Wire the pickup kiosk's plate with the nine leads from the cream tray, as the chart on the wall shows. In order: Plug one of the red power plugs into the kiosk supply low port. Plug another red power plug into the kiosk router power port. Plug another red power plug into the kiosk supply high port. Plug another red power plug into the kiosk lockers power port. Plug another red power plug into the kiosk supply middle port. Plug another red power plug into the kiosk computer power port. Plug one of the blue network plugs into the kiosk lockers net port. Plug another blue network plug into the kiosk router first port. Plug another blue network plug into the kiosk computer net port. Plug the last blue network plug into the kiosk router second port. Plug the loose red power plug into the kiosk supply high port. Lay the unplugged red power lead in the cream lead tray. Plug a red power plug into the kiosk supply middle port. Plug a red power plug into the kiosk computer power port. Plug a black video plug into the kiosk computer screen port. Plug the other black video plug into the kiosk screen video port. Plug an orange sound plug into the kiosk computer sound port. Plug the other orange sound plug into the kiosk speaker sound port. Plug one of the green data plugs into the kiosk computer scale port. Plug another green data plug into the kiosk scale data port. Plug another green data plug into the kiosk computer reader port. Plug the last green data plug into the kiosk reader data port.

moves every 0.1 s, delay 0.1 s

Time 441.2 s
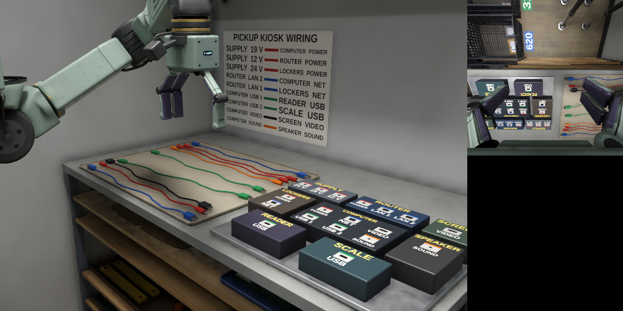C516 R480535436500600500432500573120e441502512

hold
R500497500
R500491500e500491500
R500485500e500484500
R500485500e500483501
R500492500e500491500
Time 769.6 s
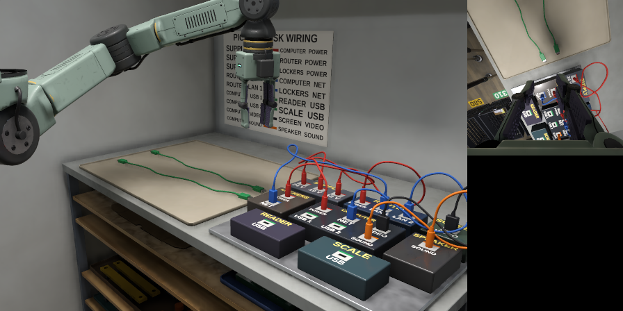C516 R509546493499600504591499542041e428507514

R491535513491484495518
R490536513492484495500
R491534512493485495507
R492533512494487495500
R492532512495488496500
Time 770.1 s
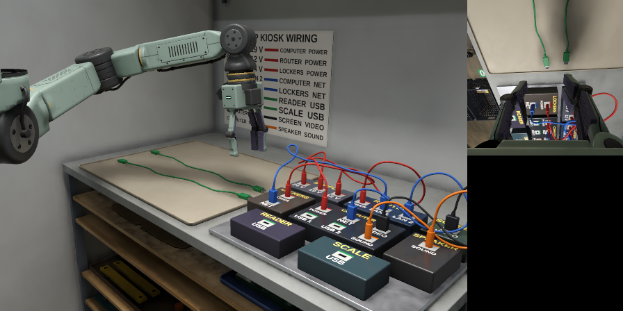C516 R504564499509599491575500566066e414519524

R494527509497491497500
R495522507498493498500
R497512504
hold
R500500500
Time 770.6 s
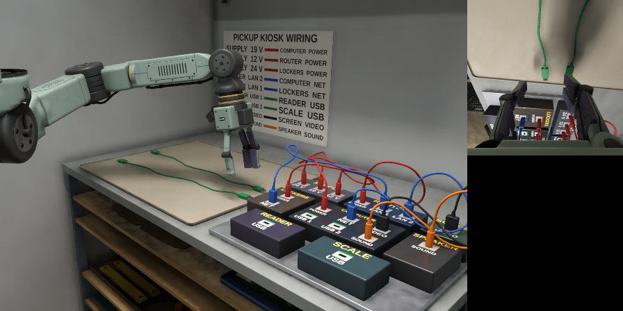C516 R501575503514598488566500575066e405528527

hold
R500501500500500500487
R499506501500499500500
R499513501500498500471e496511502
R498519501500498500500
R498521501500498500476
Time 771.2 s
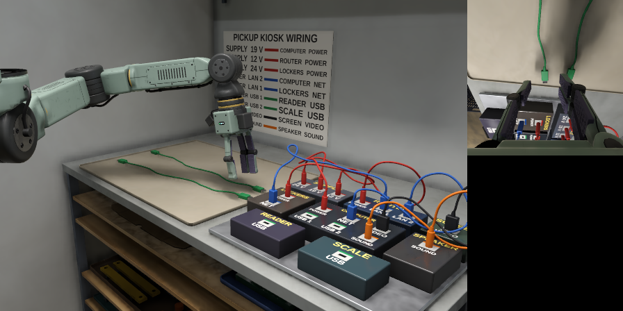C516 R501579503514598488564500576047e404530527

R499518501500498500500
R499516501500498500500
R499512501
R499509500
R500507500
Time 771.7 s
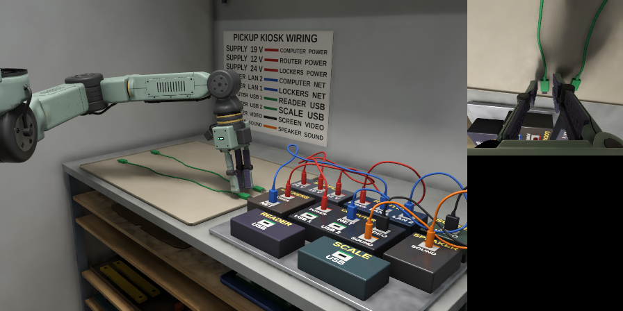C516 R500588504515598488562500578027e403534528

R500507500
R500507500
R500506500
hold
hold
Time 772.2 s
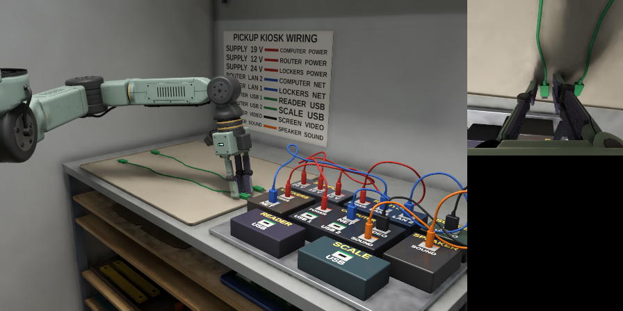C516 R500591504515598488562500578027e403536528

R500501499500500500483
hold
hold
hold
hold
hold
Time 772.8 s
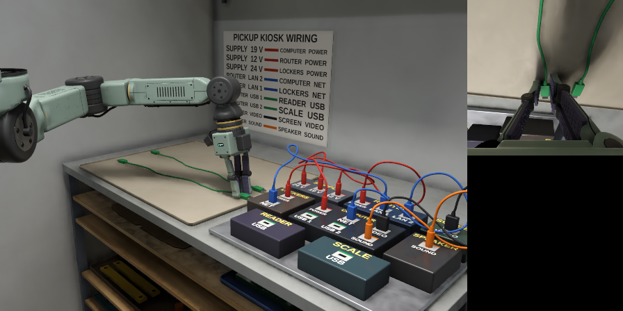C516 R500591504515598489562500578017e403536528

hold
hold
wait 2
R500492501500502500500
R499483501501504501500
R498475502502507502500
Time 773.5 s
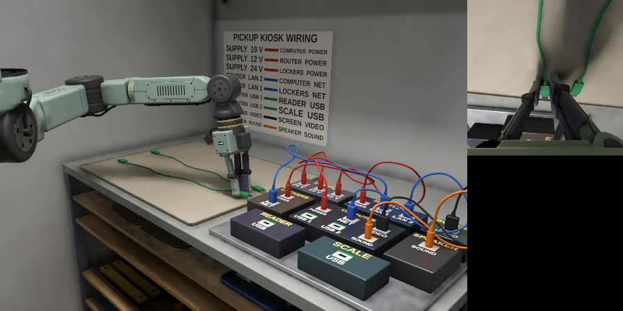C516 R500589504514598488564500577016e403535528

R498470501503509504500
R499466501505512505500
R500465500506513506500
R501463500508515506500
R501463499509516507500
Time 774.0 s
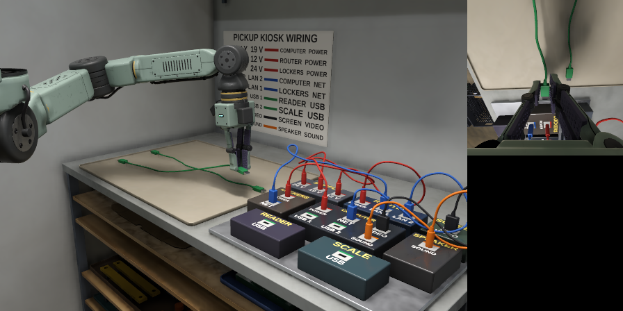C516 R500572504505600494578500563016e408524526

R502462496510516507500
R505462492510515506500e522474486
R507462489510515505500
R509465486510515504500
R512467481511516503500
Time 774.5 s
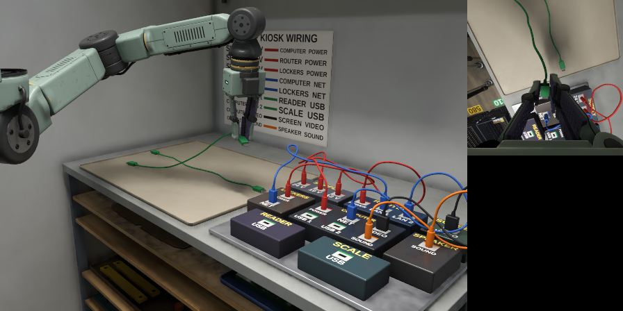C516 R502552501495599512592500538016e419510519

R515471476512516503500
R518478469512515503500
R521485464512514502500
R524488461512515501500
R525490458512515501500
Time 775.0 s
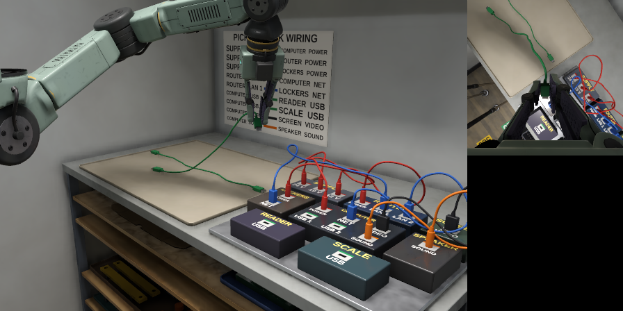C516 R511540485496594535599500511016e433498507

R524494458512515500500
R522498460512515499500e526496473
R520501463511515498500
R519504464511516497500
R517506467511515497500
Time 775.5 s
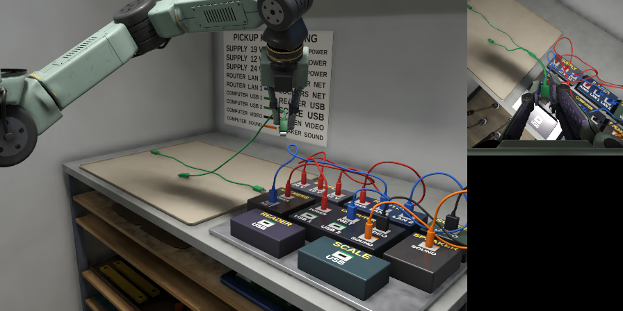C516 R524538464509584554599500483016e449493491

R516508468511515497500
R515511469511515496500
R513513473511515495500
R512516477512514494500
R511519481512513493500e512511492
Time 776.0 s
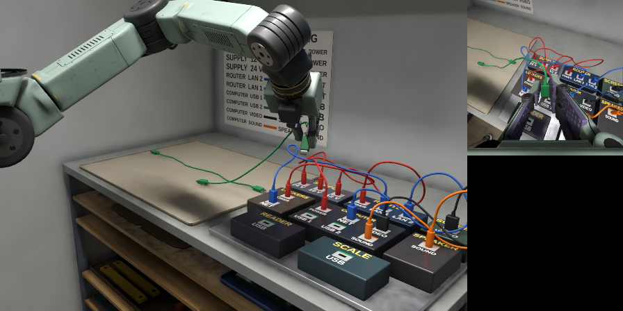C516 R532543448530570565590500457016e457493480

R509522483512513492500e514519496
R508523484512513492500e513517495
R508522484512513492500
R508523484511513491500
R508524486510511490500
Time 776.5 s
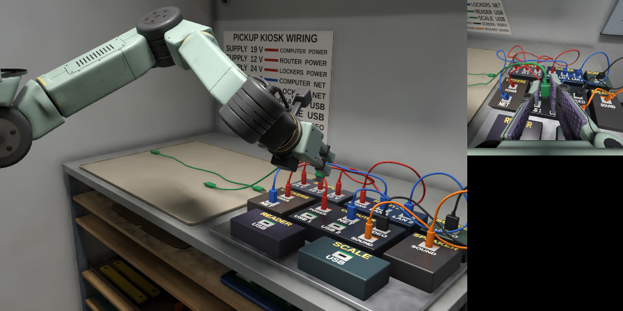C516 R537555439555548568578500437016e464499476

R509523488510509490500
R509522491509507491500
R508520494508505492500
R507517497506503494500
R506513499505501495500
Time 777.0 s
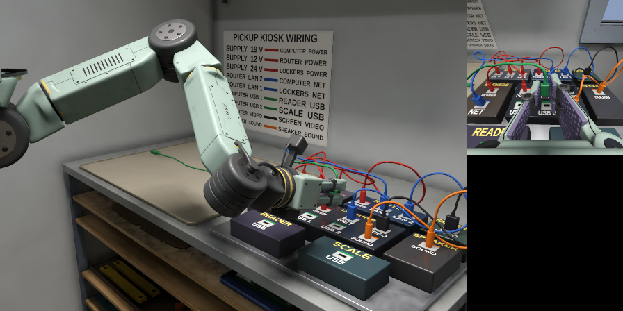C516 R541566435570526566569500428016e470506469

R504507500503500497500
R501503500
hold
hold
R500506500
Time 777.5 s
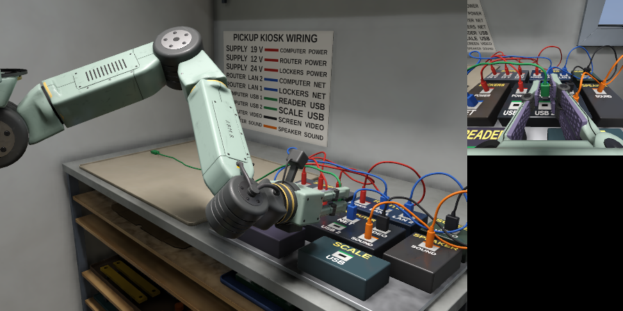C516 R543569435571521567569500427016e472509466

R500511500
R500513500
R500510500
R501506501
R501504501
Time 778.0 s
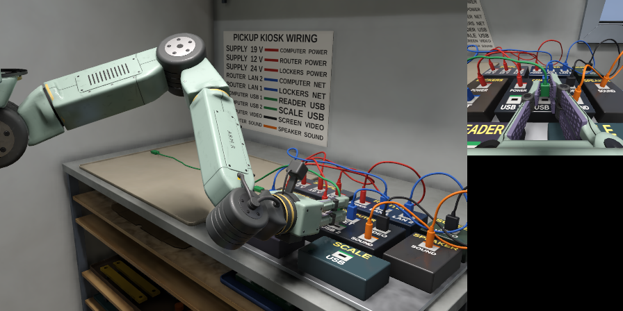C516 R543574435571521567569500427016e473512465

R501503501
R501503500
R500504500
R500505500499500501500
hold
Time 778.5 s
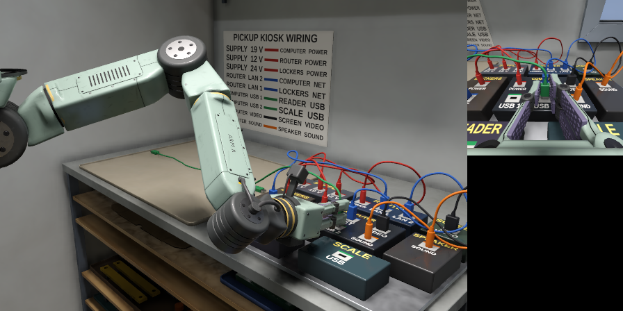C516 R543576435571521567569500427016e474514465

R499504499
hold
hold
hold
R500506500499501502500
R500508500
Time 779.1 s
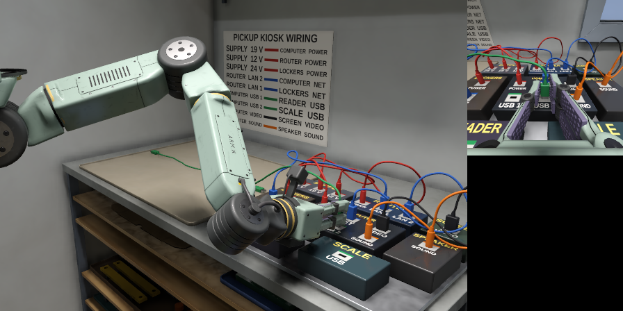C516 R543576435571521567569500427016e474514465

R500510500498500502500
R500510500
R500512500498500503500
R500512500
R500512500
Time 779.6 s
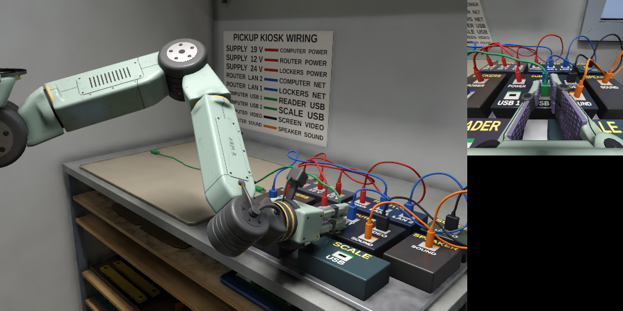C516 R543577435571522567569499427016e474515466

R501514500498501504500
R501514501
hold
R501513501
hold
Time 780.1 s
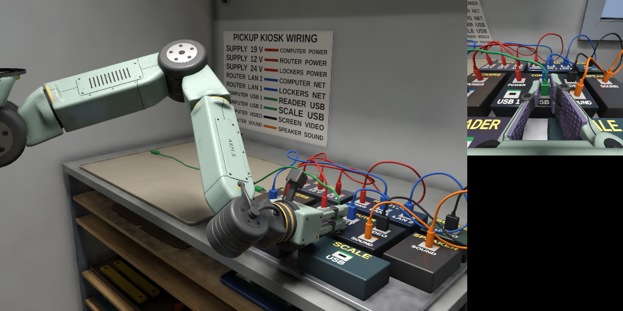C516 R543578435571522567569499427016e474516466

R501512501
R501508500500500502500
R500503500501500501500
R500501500
R500499500500501501500e499495498
R500498500
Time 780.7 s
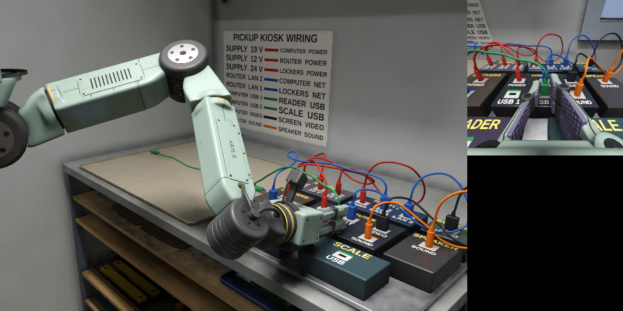C516 R543578435571522567569500427016e474515465

R500498500501500500500
hold
hold
R500500500
R500501500500500500511
hold
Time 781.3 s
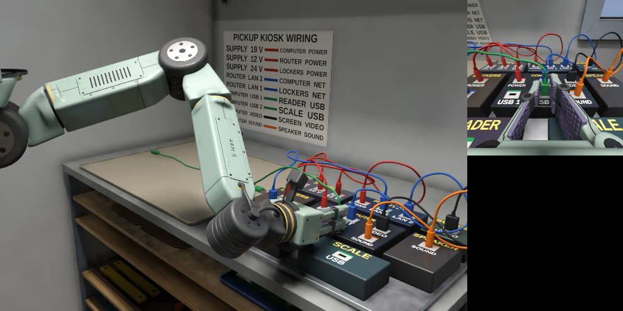C516 R543578435571522567568500427016e474514465

hold
hold
R499500500
R496497496498500502500
R492493493495500504500
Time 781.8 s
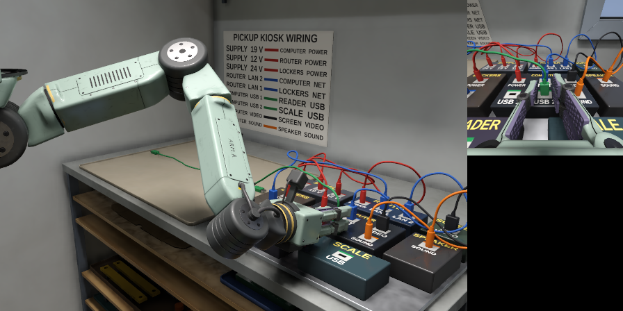C516 R543578435571522567568500427027e474514465

R489487491493501507500
R488482492492502510500
R489476495490503512500
R491472498489503513500
R493469501488504514500e480489532
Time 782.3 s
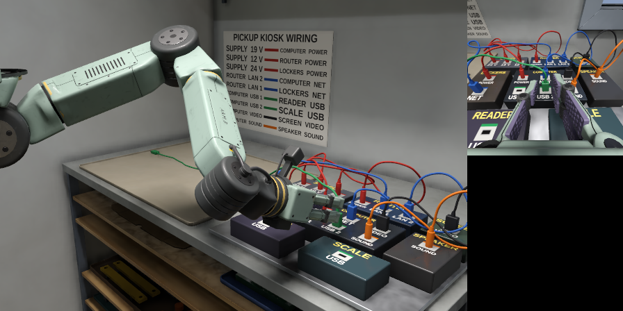C516 R538570431568540561566500425027e469507471

R493467504488505514500e480497534
R493467508489507514500e477499537
R492466511490510513500e477506538
R491467515492512512500e476508537
R490469518493513512500
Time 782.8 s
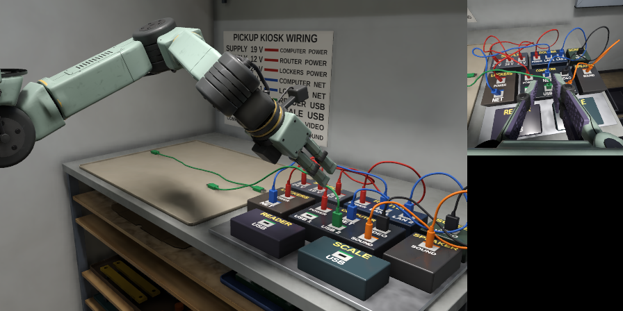C516 R533553433561567542557500418027e458504489

R488471521494513512500
R486474523495513512500
R483480529495514512500
R480488535496515512500
R476495543497515512500
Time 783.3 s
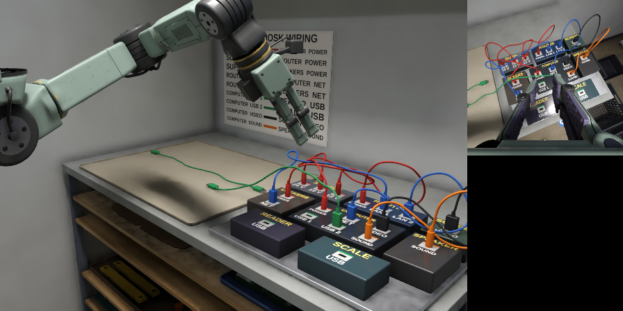C516 R526538445552583519535500406027e443506505

R473500547498515512500e461514529
R472503548498515511500
R471503549499516512500
R471504549500516512500
R471504550501516512500e470509513
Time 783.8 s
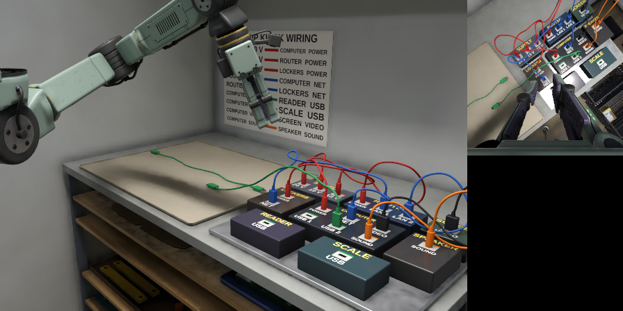C516 R511537468537593502507500400027e423514519

R471505549501515512500e468497509
R473506546502515512506e470489505
R475510541503516512500e474483501
R479514535503516511516e483489500
R483519530504515511500e491495500
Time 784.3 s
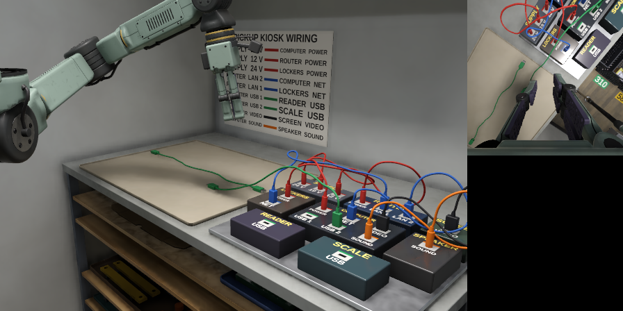C516 R497540493517598496477500403033e407513523

R486524525505516511514e494492498
R487525521505516510500e498494498
R487526521506516510516
R488527520506515509500
R489529519506515508507e499502501
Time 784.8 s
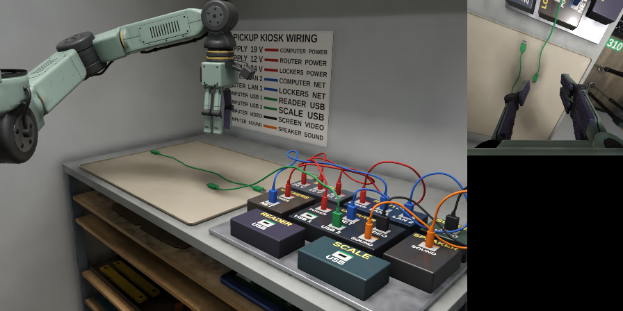C516 R488552506497600501450500413059e404511523

R490529517505514507500e497501501
R491529515505512506500
R494527511504509504500
R496523508502507502500
R498513504501504501500
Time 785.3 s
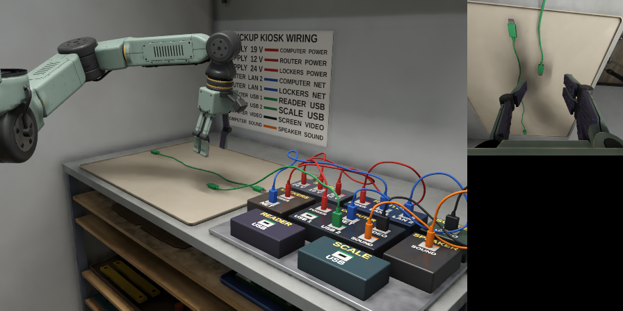C516 R484567514487598512431500427066e403514524

R499504501
hold
hold
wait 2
R501506501500501500491
R503514501500502500479
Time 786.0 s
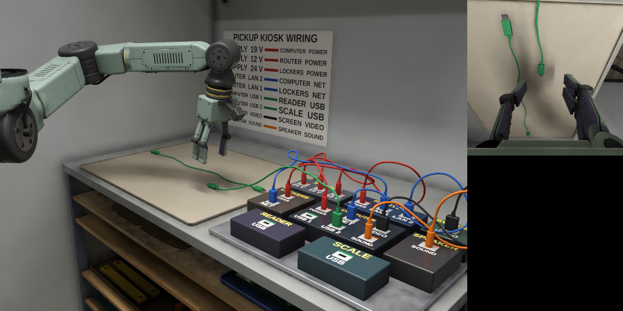C516 R483570515486598513429500430066e403515525

R504520500500502500500
R504521500500502500471
R503521501500502499500
R503521501500503499480
R503519501
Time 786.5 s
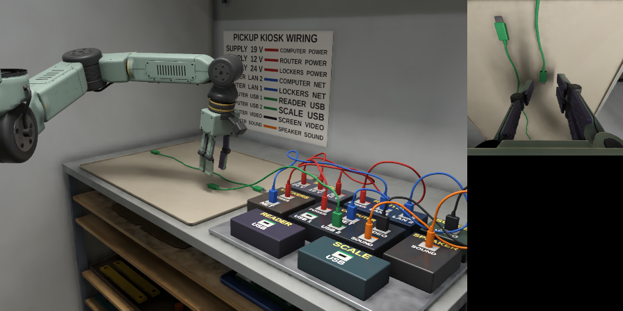C516 R485580516487598514426500433038e404520526

R503516500500501500500
R501513500500501500500
R500509500
R500507500
R500507500
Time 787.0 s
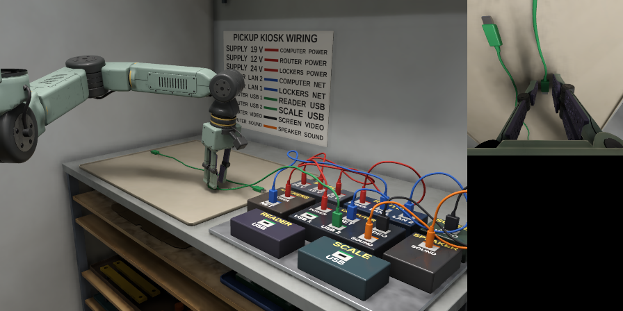C516 R486588516488598514424500435027e405524526

R500507500
R500506500
hold
R500501500
R500501500500500500483
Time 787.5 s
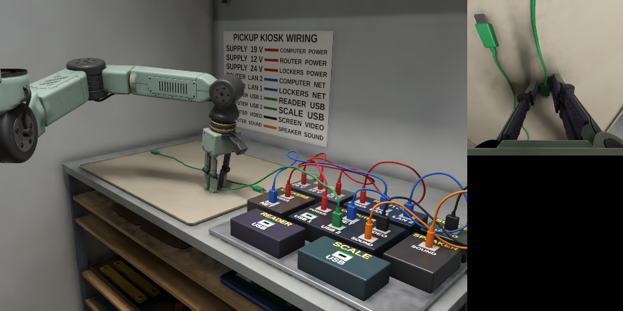C516 R486591516488598514424500435027e405525526

hold
hold
hold
hold
hold
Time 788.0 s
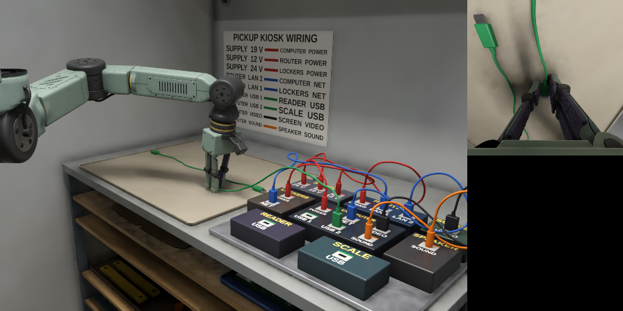C516 R486591516488598514424500435017e405525526

hold
hold
R500496501498497498500
R499491502494495495500
R498485502492493492500
R498482502491491490500
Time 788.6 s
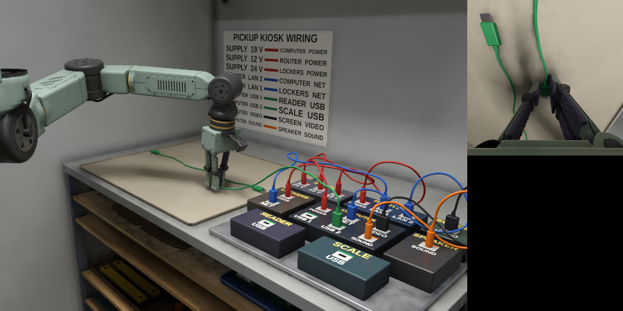C516 R486589516490599510427500432016e403526527

R500479500491489490500
R501477498491488490500
R503475495491486490500
R503474494492485491500
R504473493494485491500
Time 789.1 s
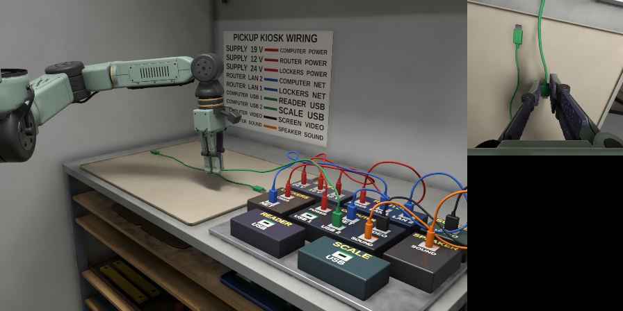C516 R486578516509599494443500418016e391527528

R505472492495485491500
R506471490496485491500
R506469488497484492500
R508465484498483493500e496488498
R509464481498483494500e501483497
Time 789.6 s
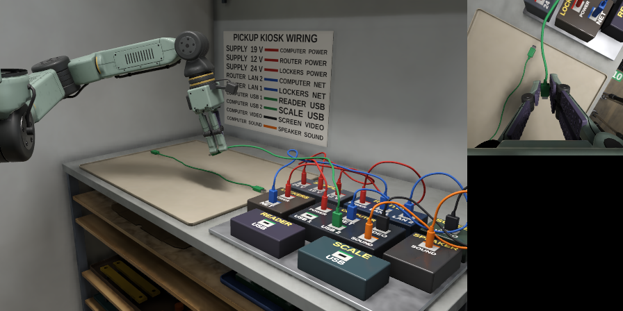C516 R488562511527596491468500405016e384524527

R510462479498482495500
R510463477499482496500
R512467472500483495500
R514474467500486494500
R516483462500488493500e517481493
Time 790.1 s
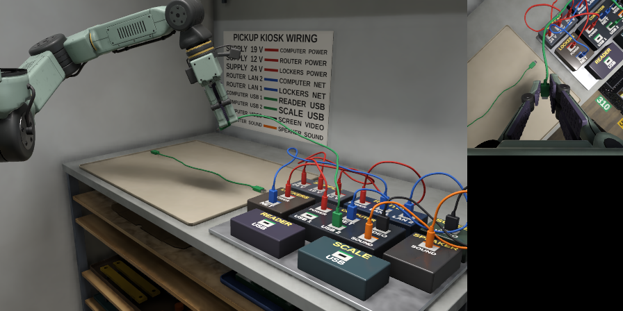C516 R494543499538593501500500400016e388511524

R519488457500489493500e527493497
R520493453500490492500e534495496
R521496451501491492500e540499496
R520497450502492492500e548502493
R521499450501492493500e553503489
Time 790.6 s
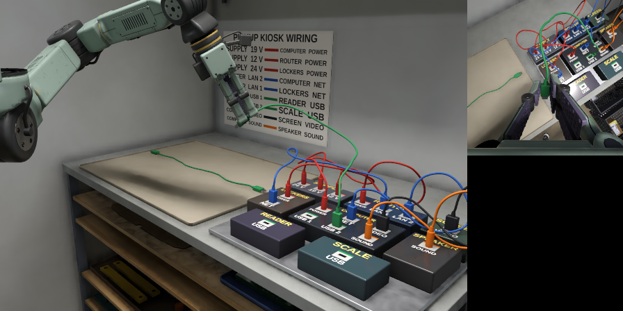C516 R504537476548587510520500402016e403505521

R521501452501492493500e555504484
R520503452502492493500e553496477
R520504451502492493500e553495472
R521504449502492493500e556497466
R521506450502492494500e552494460
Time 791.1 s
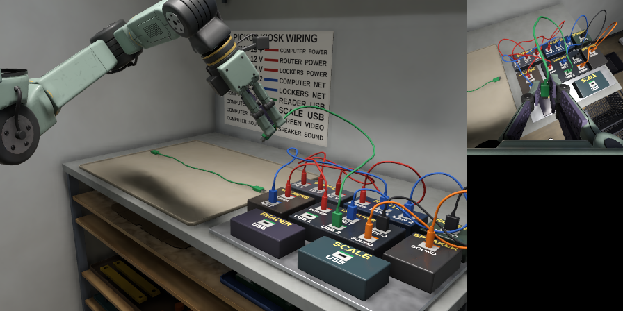C516 R515538450556580521535500406016e431504511

R520506452503492494500e544487456
R519505453503492493500
R518507454503492492500
R516512460504492491500
R515517465506493490500
